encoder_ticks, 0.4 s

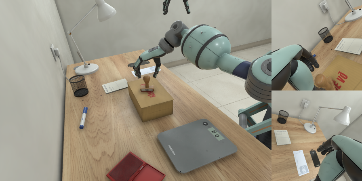R joints 108 12 -88 89 -110 88 -103, 583 43 359, 0 0 -100, 100 0 0, 96, tips 15 -12 123, 21 106 124, 4 106 125, -13 107 122. L joints 46 52 -43 104 28 -79 57, 624 351 160, 15 5 -99, -93 -34 -16, 52, tips 15 -14 124, 21 -81 126, 4 -80 125, -12 -78 122. Torso joints 354. Camera 350 948 497, 42 -73 -53, -89 -44 -10
3271,2185,1050,3058,799,3046,873,96,15,-12,123,21,106,124,4,106,125,-13,107,122,2574,2642,1562,3236,2372,1153,2696,52,15,-14,124,21,-81,126,4,-80,125,-12,-78,122,354

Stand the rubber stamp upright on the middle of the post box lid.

3271,2185,1050,3057,799,3045,872,96,15,-12,123,21,106,124,4,106,125,-13,107,122,2680,2650,1585,3269,2452,1040,2661,63,15,-8,124,21,-85,125,4,-86,125,-12,-86,122,354
